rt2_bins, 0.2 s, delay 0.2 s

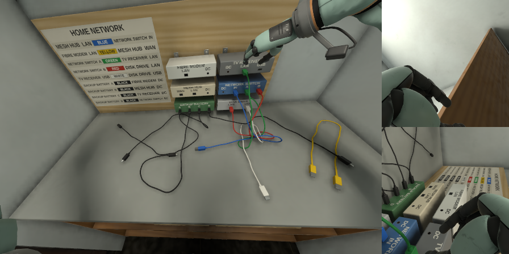R 675 -29 275, 63 18 -75, -23 97 4, 16, tips 13 19 104, 13 60 105, 6 37 62. L 536 170 620, 96 -26 12, 28 79 -54, 15, tips 13 -20 104, 13 -59 105, 5 -36 62. Base. Head 17 27. Camera 245 27 416, 67 25 -70, 27 -96 -9

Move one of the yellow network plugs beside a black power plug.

0 118 125 141 128 128 128 203 128 128 128 128 128 128 128 128 128 128 128 128 128 128 128 207 128 128 128 128 128 128 128 128 128 128 128 128 128 128
